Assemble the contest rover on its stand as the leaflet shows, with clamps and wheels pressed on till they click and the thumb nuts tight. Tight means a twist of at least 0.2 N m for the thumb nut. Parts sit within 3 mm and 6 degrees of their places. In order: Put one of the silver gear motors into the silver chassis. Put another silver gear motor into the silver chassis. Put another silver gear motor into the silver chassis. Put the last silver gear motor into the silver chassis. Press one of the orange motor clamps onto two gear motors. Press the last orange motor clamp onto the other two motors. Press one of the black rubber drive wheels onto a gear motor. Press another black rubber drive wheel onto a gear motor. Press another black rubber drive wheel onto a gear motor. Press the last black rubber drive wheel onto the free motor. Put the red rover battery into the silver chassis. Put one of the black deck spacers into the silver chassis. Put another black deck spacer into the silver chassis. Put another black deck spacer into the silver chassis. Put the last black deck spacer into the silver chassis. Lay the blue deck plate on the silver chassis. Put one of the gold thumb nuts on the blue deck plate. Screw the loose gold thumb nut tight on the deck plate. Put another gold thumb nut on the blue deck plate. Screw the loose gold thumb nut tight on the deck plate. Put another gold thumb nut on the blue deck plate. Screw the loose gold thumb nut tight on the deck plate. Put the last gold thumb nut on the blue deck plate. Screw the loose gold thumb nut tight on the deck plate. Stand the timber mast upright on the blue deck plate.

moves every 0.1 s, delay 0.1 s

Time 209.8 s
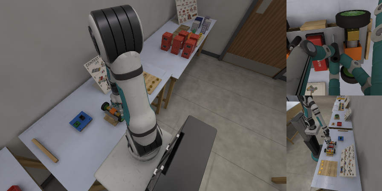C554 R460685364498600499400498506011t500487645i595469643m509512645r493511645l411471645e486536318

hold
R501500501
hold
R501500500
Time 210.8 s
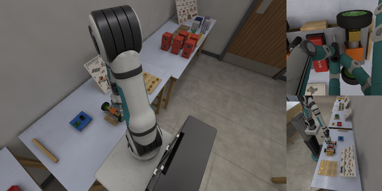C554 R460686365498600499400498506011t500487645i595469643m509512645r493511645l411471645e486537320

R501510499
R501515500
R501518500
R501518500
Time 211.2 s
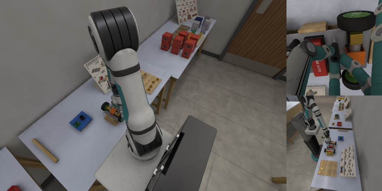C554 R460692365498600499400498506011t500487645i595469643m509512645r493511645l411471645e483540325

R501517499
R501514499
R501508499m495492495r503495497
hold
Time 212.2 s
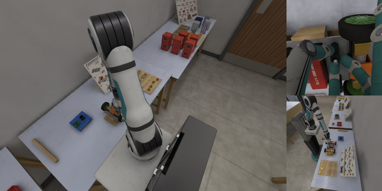C554 R460699365498600499400498506014t500486645i595469643m510513645r492512646l411471645e480543330

Rt500499500m501501500r499501500
Rt500497500i503499498m502502500r498503500l496499498
Rt500496500r498503500
Ri506498496r498502500l493498496
Rt500498501i506498496m500501501l489496494
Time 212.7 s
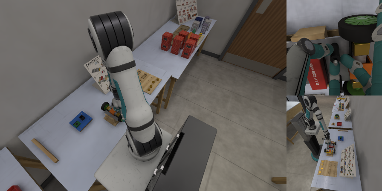C554 R460699365498600499400498506020t500483645i596468642m511515645r490515646l408470643e480543330

R500499500t500498501i510497492m500501501r499501501l488496493
R500495500t500498501i507498495r499501501l486495491
R501489500i510497491r499501501l490497492
R501483500i509497492l492497493
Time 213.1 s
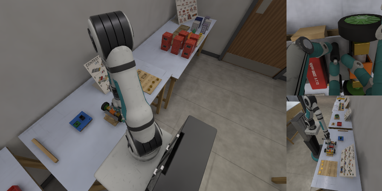C554 R460698365498600499400498506023t500480646i604466637m512516646r489516646l394465635e481542328

R498479499t500498500i506498495m501502500r498502500
R486480497500503500500t500494500i504499497m503505500r496505500
R471484494500506500500t500491500m505507500r495507500l498500499
R456490493500508500500t500490500m507509500r494509500
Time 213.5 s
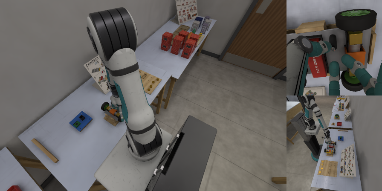C554 R456690364498600500400498509030t500476646i613463629m513519646r486519646l388463630e481538321

R446495492500510500500t500492500r495507500
R443499490500511500500i501500499
R442500490500512500500
R442500490499512500500
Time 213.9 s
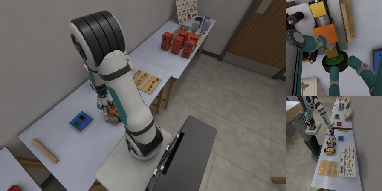C554 R433688360499600500403499524049t500467646i611464631m519526646r481526646l387464629e471541319

R442499491499511500500i502499498
R443499491500511501500
R444501490500511501500
R448506491500510500500
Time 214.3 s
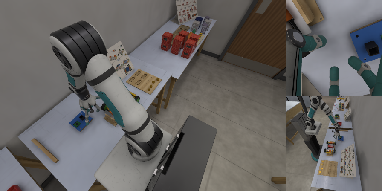C554 R407688356500600500409500541050t500467646i612463630m519526646r481527646l387464629e458547319

R453513492500509500500
R464523494500507501500
R475529496500505501500
R485526498500503501500
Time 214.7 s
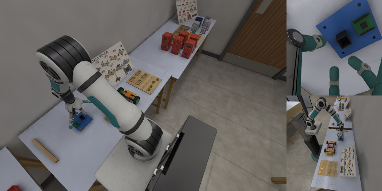C554 R389696353501600500415501552050t500467646i613463629m519526646r481527646l387464629e446558320

R492519499500502501500
R498510500
hold
hold
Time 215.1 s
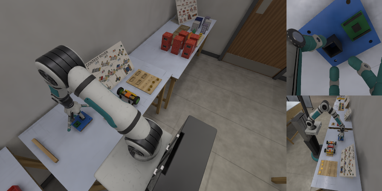C554 R385703352501600500416500554050t500467646i613463629m519526646r481527646l387464629e442562321

hold
hold
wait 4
R502506501t500503500m498498500r502497500
R502512502t500504500m497497500r502496500
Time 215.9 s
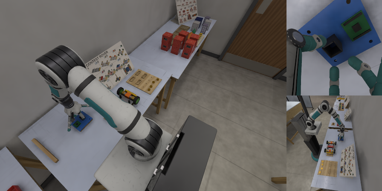C554 R385703353500600500416500554050t500467646i613463629m519526646r481527646l387464629e442562322

R502515502m497497500r503496500
R501513501499501501500t500504500m498496500r503496500
R502507500t500504500m498496500r503497500
R502501500t500504500m498497500
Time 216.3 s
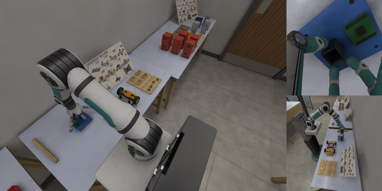C554 R385710353500600499416500555040t500472646i613463629m516523646r484522647l387464629e440566323

Rt500503499i499500500m498497499r502497499l501500501
Rt500500501m499500500r500499500l500499500
Rt500503500m498497500r502497500
Rt500503501i503499498m498497501r502497501
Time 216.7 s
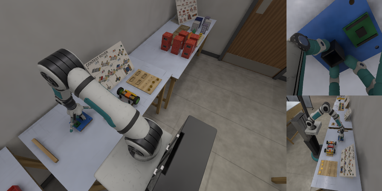C554 R385710353500600499416500555034t500475646i609464632m515520646r486520646l387463629e440566323

Rt500505500r503496500
Rt500503500m497496500r503496500l500501500
Rt500499500m496495500r500499500
Rt500505498m497496498r502496498
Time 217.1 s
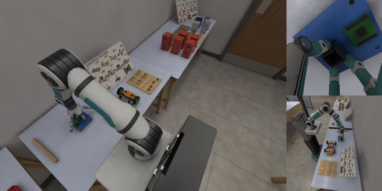C554 R385710353500600499416500555028t500477647i612463630m513518647r488518648l388463630e440566323

Rt500512494i496502504m495493495r505492495l501500501
Rt500518490i494502505m493489492r508488492l503501503
Rt500518490i494502505l506502505
Rt500517491i494502505m494488493r507488493l507502505
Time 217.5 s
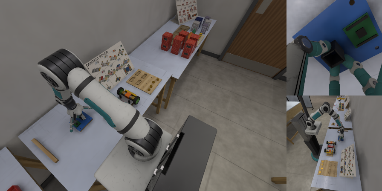C554 R385710353500600499416500555024t500479646i608465633m510517646r489517646l392465633e440566323

Ri494502505m495488493r506487493l506502505
Ri494502504l506502504
Ri494502504m495487493l506502504
Ri494502504r505487494l504501502
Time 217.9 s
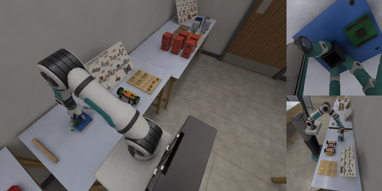C554 R385710353500600499416500555024t500479646i601467638m510516646r490517646l400468639e440566323

R501498500i493502504l504501502
R501494500i493502504l504501502
R501489500i493502504m496487493l505502503
R501483500
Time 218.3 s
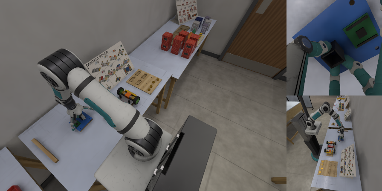C554 R385708353500600499416500555024t500479646i594469643m510516646r490516646l405469642e441565323

R502477501i496501502r504487493l504501502
R506470503
R511465505
R519463507m496487493l502501501
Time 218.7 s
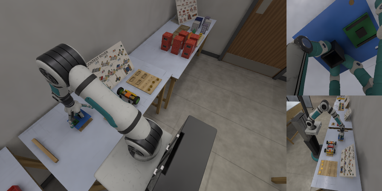C554 R386698354500600500416500555024t500478646i589471645m511516646r490516646l409470645e447557320

R526464510
R535473515
R542484518m497487494r503487494
R548492520
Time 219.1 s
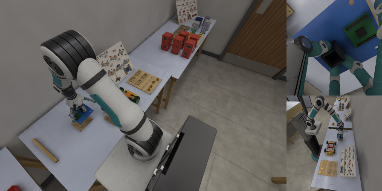C554 R399685359499600500416500555024t500478646i589471645m511516646r490516646l410471645e459547320

R551497521
R553499522
R553499522r502486494
R553499522
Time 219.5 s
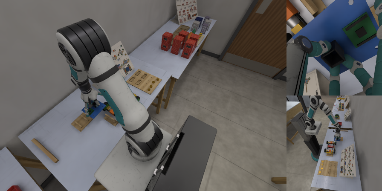C554 R421684368499600499416500555024t500478646i589471645m511516646r490516646l411471645e470543322

R553499522
R553499521
R551500521
R546503519
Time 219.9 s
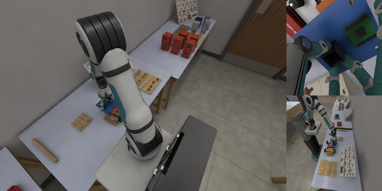C554 R443684378499600499416500555024t500478647i589471645m511516646r489516646l411471645e479541326

R539506516500501499500
R529508511m498486494r502486494
R519507508
R509504503500500500500
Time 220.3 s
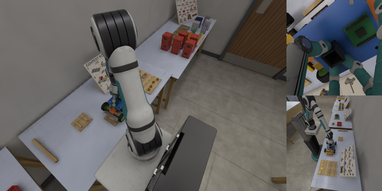C554 R458687384499600499417500555024t500478647i589471645m511516646r489516646l411471645e483542330

hold
R501499499
hold
R501499500
hold
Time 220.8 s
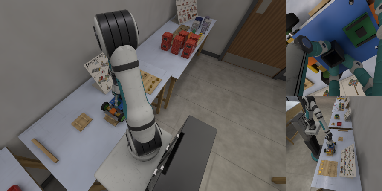C554 R459687385499600499417500555024t500478647i589471645m511515646r489516646l411471645e484542331

R500501500
R499505501499500499500
R499508501499501499500m499486493r501486493
R500509500
R501507500
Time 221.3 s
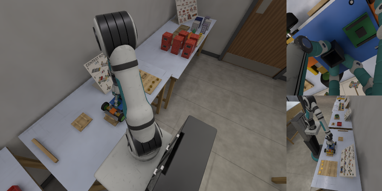C554 R459690385500600498417502556024t500478647i589471645m511515646r489515646l411471645e482544333

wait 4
Rt500518490m499487494r500486495
R501500499t500510495m499493497r501493497
Rt500500501m500499500r501500500
Rt500499500m501500500r500500499
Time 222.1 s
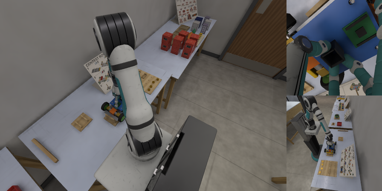C554 R459692385500600498417502556027t500476648i589471645m512516647r489517646l411471645e482545334

Rm501500500r499500500
Rt500500499m501501500r499500500
Rt500499500r498501500
Rt500495500i502500499m504504500r496504500l498499499
Rt500491499i512496493m507508500r492509500l488496493
Rt500494499i515495491m505507500r494507500l487496492
Rt500498499i516495490l487496492
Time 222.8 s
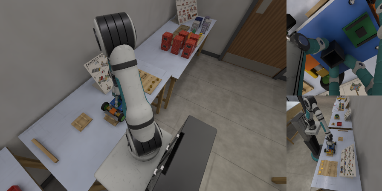C554 R459692385500600498417502556041t500469647i595469642m516521646r484522646l405469642e482545334

Rt500501500i512496491l488496491
Ri509498493l490496492
R501497500l493497494
R501492500i504499496
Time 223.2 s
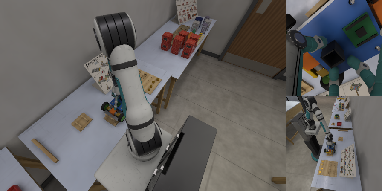C554 R459692385500600498417502556046t500469646i609465633m518524647r481525646l390464632e482545334

R500486499l498500498
R500480499i502499498l499500499
R508480504500499500500t500503500m498497500r502498500
R521484513500498500500t500505500i503499497m497496500r503497500
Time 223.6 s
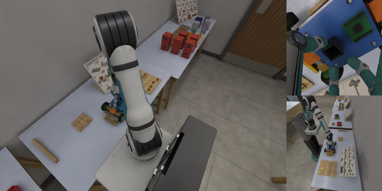C554 R459685385500600498417501556046t500469646i611464631m518524647r481525646l389464631e484542329

R534489523500497500500
R542491530500496500500t500503500r502497500
R546494532501496500500t500504498i501500499m498497498r502498499l499500499
R548497532501496500500t500501500i502499498m499500500r500500501l498499498
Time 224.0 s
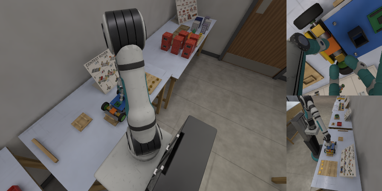C554 R474681396500600498414501552036t500474646i611464631m515521647r484522646l389464631e492542333

R548499532501495500500t500501500m499499500r500499500
R548500533501495499500t500504499i500500499m498497499r502497499l499500499
R545505531501496499500t500499500i502499498m501500500r501499500l498500498
R540514527501497499500t500498501
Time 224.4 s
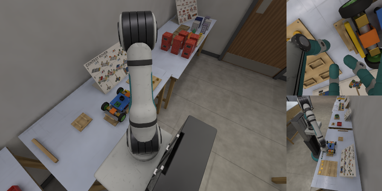C554 R495681411500600499411500546031t500478645i610464632m514519646r485520646l389464631e500547341

R533527523501497500500l497499497
R525541517501497500500
R519547513
R516545511501499499500l497499497
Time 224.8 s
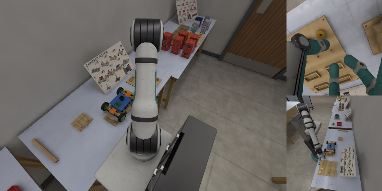C554 R508695420499600499409500541035t500475647i613463629m515520646r485521646l389464631e505559354

R513537508501499499500
R510526505
R505515502
R502505500
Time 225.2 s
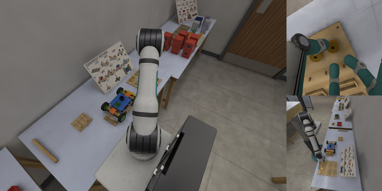C554 R513710424500600499409500541035t500474647i613463629m515520646r485521646l388464630e508568361

R500500499
hold
hold
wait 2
R499499498
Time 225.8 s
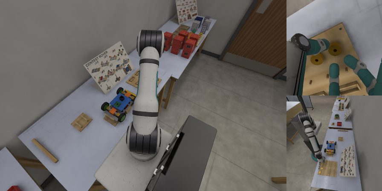C554 R514710424500600500409500541035t500474647i613463629m515520646r485521646l388464630e508568361

hold
hold
hold
R499504500500499500500
R499510500t500502500m499500501r501499500l499499499
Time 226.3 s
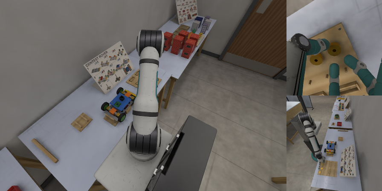C554 R513711424500600500409500540035t500474647i613463629m515520646r485521646l388464630e508569361

R499513500501500501500t500501499m500501500r500499500
R500511499t500505498i499501501m498498499r502497499l500500499
Rt500502500m499499500r500499500l499500499
R500500499t500501500m500499500r501499500
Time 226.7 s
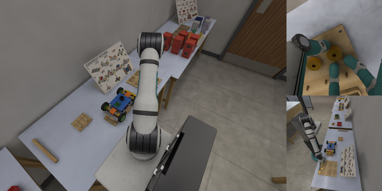C554 R513716424499600500408499540031t500478646i612463630m514520646r486519646l389464630e508572363

Rt500504498i498501502m497496498r503496498l502501502
Rt500500501i501499499m500499500r500500501l499500500
Rt500503501m498497501r502498501
Rr502498501
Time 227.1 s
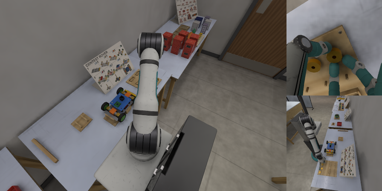C554 R513716424499600500408499540027t500479646i612464630m513518646r487517646l388464630e508572363

Rt500504500m498497500r503496500
Rt500505500m497496500r503495500
Rt500502499m498498499r501498499
Rt500507496i498501502m496495496r504495496l501500501
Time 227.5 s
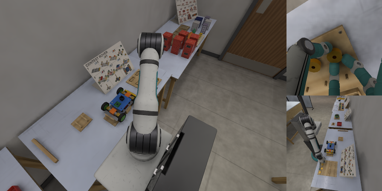C554 R513716425499600500408499540022t500482648i613463629m512516647r489515648l388464630e508571363

Rt500511493i495502505m493491494r506491494l504501504
Rt500513493i493503506m493490494r507491494l507502506
R500499499t500512493i493502506l507502506
Ri494502505l506502505
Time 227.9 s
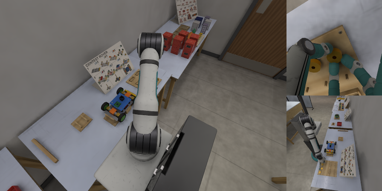C554 R513716424499600500408499540020t500483646i607465634m511515646r489514646l393465634e508572363

Ri494502505l506502504
Ri494502504
R500498499
R500494499t500511494r508492494l505502503
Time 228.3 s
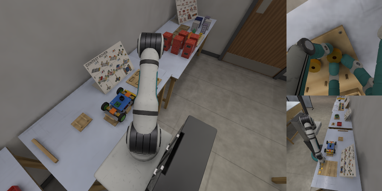C554 R513716424499600500408499540020t500483646i600467640m511516646r489515646l400467639e508572363

R500489499i496501503l507502504
R500483498i494502503
R500477498500499500500i496501502l505502503
R498470498500498500500i499500500l504501502
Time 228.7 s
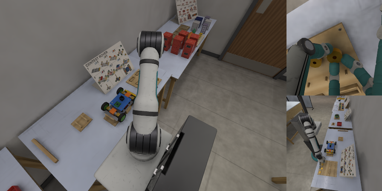C554 R513711424499600501408499540020t500483646i595469643m511515646r490515646l406469643e508567360

R495465497500497500500i497501501
R492458495499495500500
R489454493499492500500i496502502l502501501
R482459490500488500500i497501502
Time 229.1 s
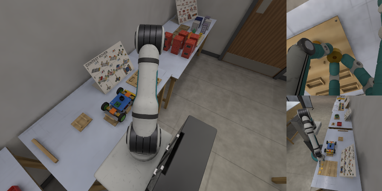C554 R510694423500600500406500534020t500483646i592470644m511515646r490515646l409470644e505556351

R474470486500483500500
R464483482500476500500
R457492479500470500500
R453497476500468500500
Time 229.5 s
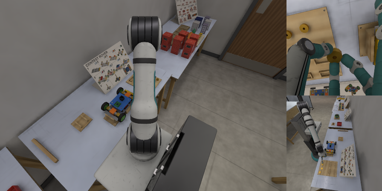C554 R497683417500600501400500504020t500483646i590471645m511515646r490515646l410471645e498549343

R452499475499468501500
R452499476499468501500
R452499477500467501500
R453500476500467501500
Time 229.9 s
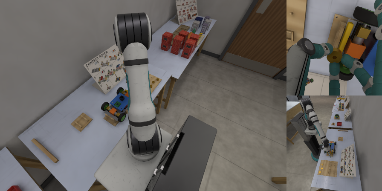C554 R476683407500600500410500456020t500483646i589471646m511515646r490515646l410471645e490546338

R455502476500469500500
R462508480500474500500
R471514485499480501500
R482515490499487501500
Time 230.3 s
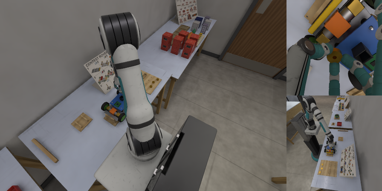C554 R458686398500600500437500422020t500483646i589471646m511515646r490515646l410471645e482546337

R490513494500493501500
R496507497500497501500
hold
hold
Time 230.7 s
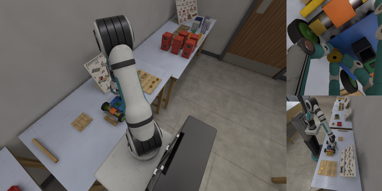C554 R454691396499600499446499416020t500483646i589471646m511515646r490515646l410471645e480548338

hold
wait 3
R502500500
hold
R501499499
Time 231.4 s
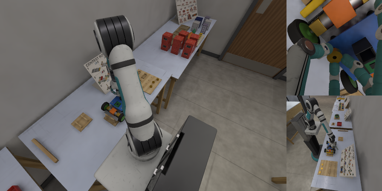C554 R454691396499600499445499416020t500483646i589471646m511515646r490515646l410471645e480548338

hold
hold
R500501500500500499500
R499503500
R500504500500500499500
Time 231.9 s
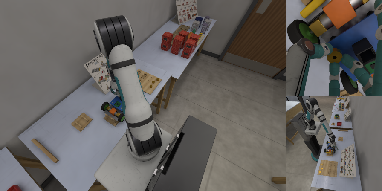C554 R454692396500600499445499416020t500483646i589471646m511515646r490515646l410471645e479549339

R501504500500503500500
R501502499500517500500i500500499m493489493
R501500499500532500500
R501500499500539500500
